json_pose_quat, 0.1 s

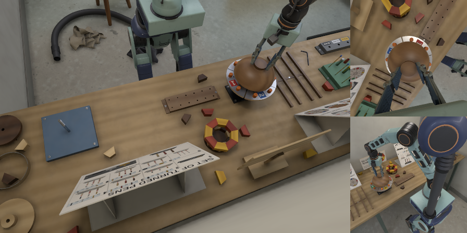R 450 245 1029, 0 0 -100, -71 -70 0, 49. Base. Camera 855 -318 1662, -40 22 -89, 34 94 8
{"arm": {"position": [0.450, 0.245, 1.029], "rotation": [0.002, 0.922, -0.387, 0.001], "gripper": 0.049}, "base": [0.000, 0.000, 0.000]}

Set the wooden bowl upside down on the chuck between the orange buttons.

{"arm": {"position": [0.450, 0.246, 1.028], "gripper": 0.030}}
